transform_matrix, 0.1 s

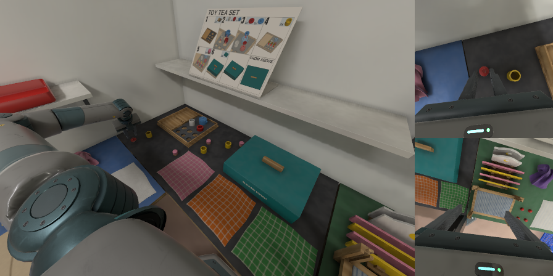R 410 -322 1147, 0 0 -100, 0 -100 0, 128. L 344 834 822, 7 42 -91, 98 -18 -1, 35. Base. Head 38 42. Camera 119 53 1390, 58 46 -67, 62 -79 0
right matrix: 1.000 0.000 -0.002 0.410 0.000 -1.000 0.000 -0.322 -0.002 0.000 -1.000 1.147; gripper: 0.128
left matrix: 0.162 0.984 0.069 0.344 0.891 -0.176 0.419 0.834 0.424 -0.006 -0.906 0.822; gripper: 0.035
base: 0.000 0.000 0.000
head: 0.663 0.733

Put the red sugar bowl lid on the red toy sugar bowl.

right matrix: 1.000 0.000 -0.001 0.410 0.000 -1.000 0.001 -0.322 -0.001 -0.001 -1.000 1.148
left matrix: 0.162 0.984 0.069 0.345 0.891 -0.176 0.418 0.835 0.424 -0.006 -0.906 0.820; gripper: 0.032
head: 0.661 0.733
